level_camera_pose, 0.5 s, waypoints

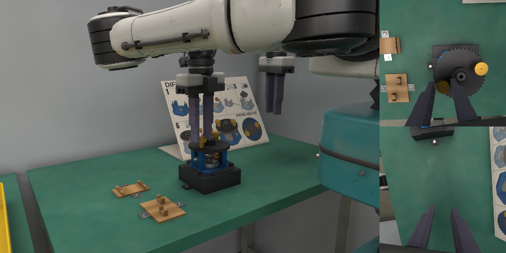R 266 168 947, 0 100 0, -29 0 96, 32. L 29 207 769, 1 100 0, 77 -1 64, 32. Base. Camera 351, 0 23 97, 100 1 0
R567542487500600500471500596032 L507552442501600500577499564032 B500500500

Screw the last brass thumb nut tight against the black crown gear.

R567542487501600500471500596032 L507552442501600500479500598032
